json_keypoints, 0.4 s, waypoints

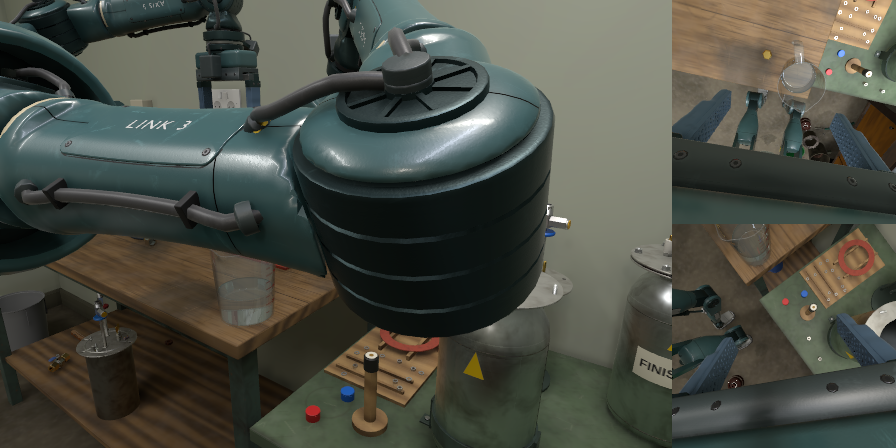R 368 -295 1124, 27 40 -88, 90 -42 9, 110. L 484 27 1175, 0 0 -100, 0 -100 0, 110. Base. Camera -71 -607 1231, 78 56 -29, 58 -81 0
{"right": {"points": [335.0, -343.0, 1228.8, 309.0, -267.9, 1117.9, 426.5, -322.5, 1129.6]}, "left": {"points": [483.9, 26.7, 1295.0, 484.0, -38.2, 1175.0, 484.0, 91.8, 1175.0]}, "base": [0.0, 0.0, 0.000]}

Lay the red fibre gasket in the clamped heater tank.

{"right": {"points": [354.4, -221.2, 1217.5, 356.8, -136.2, 1110.7, 434.4, -240.5, 1108.6]}, "left": {"points": [483.8, 26.8, 1295.0, 483.8, -38.2, 1174.9, 483.8, 91.8, 1175.0]}}
